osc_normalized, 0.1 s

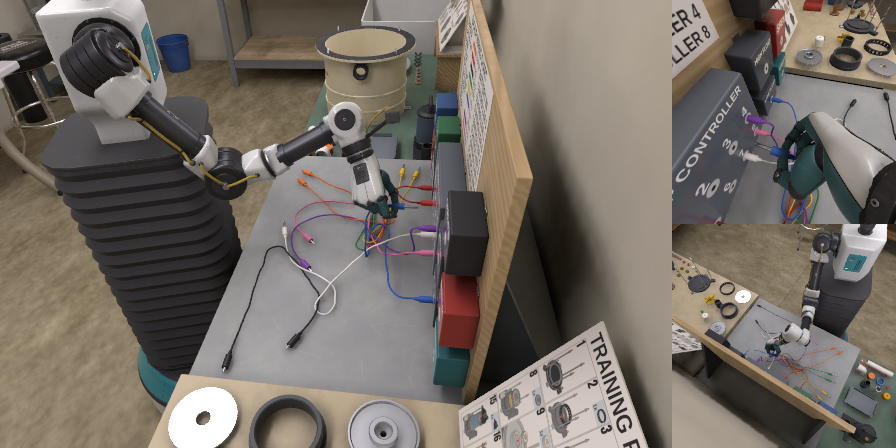R 566 -332 942, 57 1 -82, -33 -91 -24, 2, tips 17 34 106, 18 56 109, 6 45 61, -10 43 55, -22 42 50. Base. Camera 341 -1115 1583, 9 76 -64, 99 -16 -5

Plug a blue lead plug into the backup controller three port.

[0.056, -0.007, -0.031, 0.000, 0.000, 0.000, 1.00, 0.001, 0.018, -0.012, 0.004, -0.012, -0.012, 0.000, 0.000, 0.008, 0.000, 0.000, 0.000, 0.004, 0.000, 0.008, 0.000, 0.000, 0.000]
